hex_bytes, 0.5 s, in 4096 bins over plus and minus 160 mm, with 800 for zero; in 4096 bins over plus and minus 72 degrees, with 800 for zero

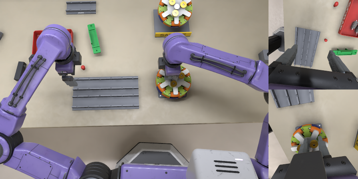R 131 865 327, 0 100 0, -6 0 100, 31. L -215 786 306, 0 100 0, -3 0 100, 94. Base. Camera 963, 0 96 29, 100 0 0

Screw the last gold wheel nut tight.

7D785B8027FC804DCDC81800800800800800800000800800800
